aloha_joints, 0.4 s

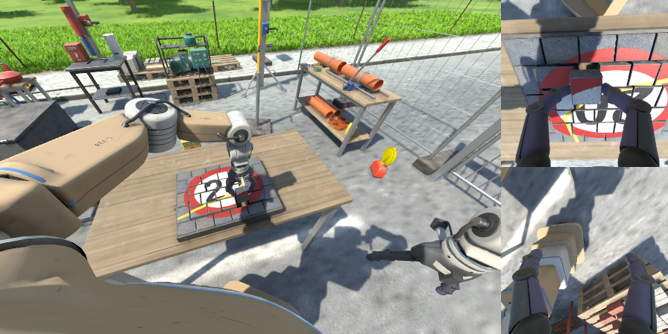R joints 107 46 -117 127 -71 0 -94, 308 -297 1006, 0 0 -100, -14 -99 0, 126, tips 0 -74 146, 0 74 147. L joints 83 15 -105 66 -71 0 90, 448 196 914, 0 0 -100, -61 79 0, 42, tips 0 33 146, 0 -26 147. Torso joints 616. Base. Camera 92 27 1485, 64 24 -73, 35 -94 0
[1.441, 0.263, -1.829, 1.159, -1.245, -0.004, 1.567, 0.34, 0.000, 0.033, 0.146, 0.000, -0.026, 0.147, 1.859, 0.810, -2.050, 2.211, -1.237, -0.005, -1.648, 1.00, 0.000, -0.074, 0.146, 0.000, 0.074, 0.147, 0.616, 0.000, 0.000, 0.000]

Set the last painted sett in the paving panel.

[1.397, 0.248, -1.846, 1.112, -1.203, -0.018, 1.540, 0.22, 0.000, 0.019, 0.143, 0.000, -0.007, 0.141, 1.859, 0.810, -2.050, 2.211, -1.237, -0.005, -1.648, 1.00, 0.000, -0.074, 0.146, 0.000, 0.074, 0.147, 0.616, 0.000, 0.000, 0.000]
